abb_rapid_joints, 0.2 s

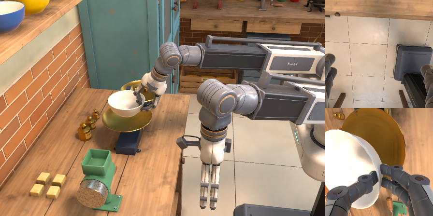R joints -28 101 231 -16 -80 -143, 722 113 223, 44 -7 -89, -88 14 -45, 0, tips 0 -7 144, 12 7 146, -12 8 146. L joints 40 112 161 0 -112 50, 462 520 284, 0 0 -100, 0 -100 0, 126, tips 0 75 145, 12 -74 147, -12 -74 147. Torso joints 664. Camera 479 1120 896, 14 -82 -55, -99 -15 -1
T_ROB_R: MoveAbsJ [-28.1,101.4,230.6,-16.2,-80.0,-142.8], vmax, fine, tool0;
T_ROB_R: g_MoveTo 0.0;
T_ROB_R: Set_thumb [0.0,-6.6,144.5];
T_ROB_R: Set_index [11.5,7.0,145.9];
T_ROB_R: Set_middle [-11.5,8.1,145.8];
T_ROB_L: MoveAbsJ [40.4,111.8,161.1,0.0,-111.8,49.6], vmax, fine, tool0;
T_ROB_L: g_MoveTo 126.1;
T_ROB_L: Set_thumb [0.0,75.2,145.4];
T_ROB_L: Set_index [11.5,-74.1,146.5];
T_ROB_L: Set_middle [-11.5,-74.1,146.5];
Set_torso [663.7];

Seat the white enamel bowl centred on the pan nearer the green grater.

T_ROB_R: MoveAbsJ [-26.1,100.7,230.4,-15.8,-79.0,-143.8], vmax, fine, tool0;
T_ROB_R: Set_thumb [0.0,18.9,127.8];
T_ROB_R: Set_index [11.5,-12.9,135.2];
T_ROB_R: Set_middle [-11.5,-12.4,135.0];
